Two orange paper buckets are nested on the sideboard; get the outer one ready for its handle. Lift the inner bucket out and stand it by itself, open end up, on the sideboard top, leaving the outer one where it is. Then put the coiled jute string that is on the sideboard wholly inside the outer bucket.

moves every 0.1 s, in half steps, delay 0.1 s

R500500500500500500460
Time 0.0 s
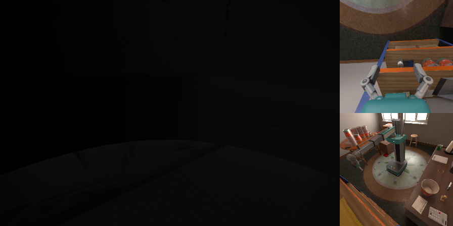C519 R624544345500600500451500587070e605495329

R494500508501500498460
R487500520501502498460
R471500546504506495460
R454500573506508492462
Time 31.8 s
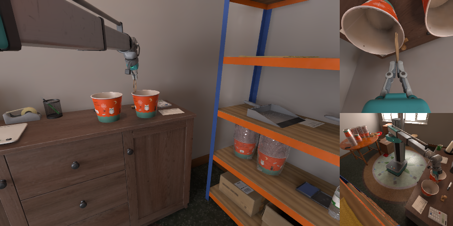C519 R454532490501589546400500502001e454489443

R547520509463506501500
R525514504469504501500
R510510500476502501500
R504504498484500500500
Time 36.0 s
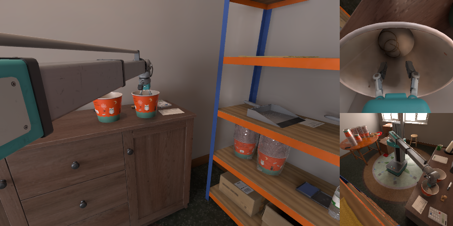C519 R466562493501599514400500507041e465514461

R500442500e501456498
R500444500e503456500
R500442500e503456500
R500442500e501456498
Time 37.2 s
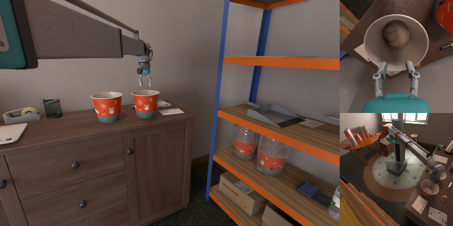C519 R466542493501599514400500507040e465494461

R499496492510500500500
R499490479521500499500
R498486465530500498500
R496482448535500498500
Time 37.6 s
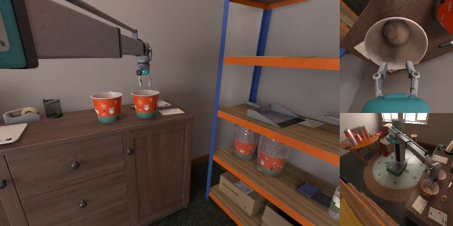C519 R466541490502597525400500507041e465494455

R496478435535500498500
R494476418532500498500
R494478408527500499500
R493482413521500499500
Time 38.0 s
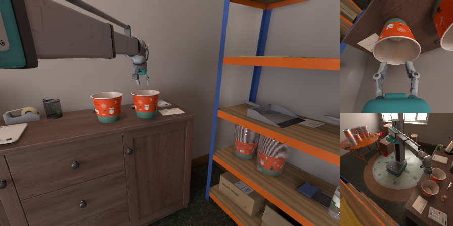C519 R465537474503588548400500507041e463494430

R495486427516500500500
R497492449510500500500
R499496469
R500500487
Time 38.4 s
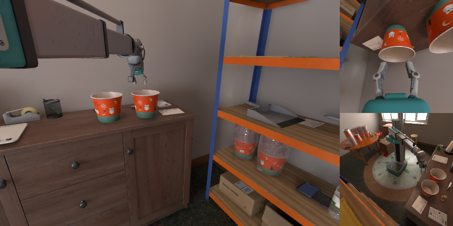C519 R464534460503582557400499507040e462494409

R499500494501500498500
hold
R500500500500500500500
hold
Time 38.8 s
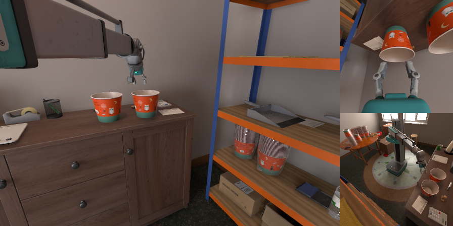C519 R464534459504582557400500507040e462494406

hold
hold
hold
hold
